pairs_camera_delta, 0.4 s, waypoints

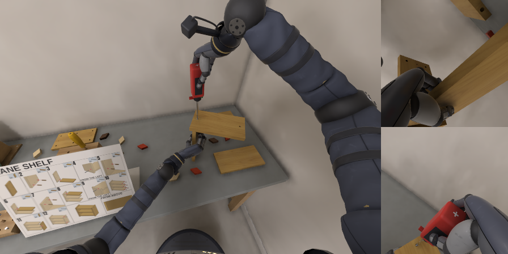R 30 -154 459, -10 67 74, -34 -72 60, 34, tips 25 27 123, 23 77 126, 5 75 125, -12 63 120, -28 71 109. L 29 33 652, 15 -85 50, -99 -8 15, 11, tips 16 -34 125, 23 -58 126, 4 -60 125, -12 -60 121, -27 -59 109. Base. Head 0 47. Camera 673, 0 -68 -73

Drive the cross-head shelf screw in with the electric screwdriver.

R: position x=+0 y=+6 z=+7 rotation rx=-0.8 ry=+0.7 rz=-0.3 grip=-17 thumb thumb_x=+6 thumb_y=+48 thumb_z=-30 index index_x=-3 index_y=-36 index_z=-12 middle middle_x=+0 middle_y=-13 middle_z=-3 ring ring_x=+0 ring_y=+0 ring_z=+0 little little_x=+0 little_y=+0 little_z=+0 | L: position x=+0 y=+1 z=+1 rotation rx=-0.2 ry=+0.2 rz=-0.2 grip=-11 thumb thumb_x=+6 thumb_y=-32 thumb_z=-14 index index_x=-3 index_y=+19 index_z=-8 middle middle_x=+0 middle_y=+7 middle_z=-3 ring ring_x=+1 ring_y=+3 ring_z=-1 little little_x=+0 little_y=+3 little_z=-1 | base forward=-1 left=+0 turn_left=+0.0
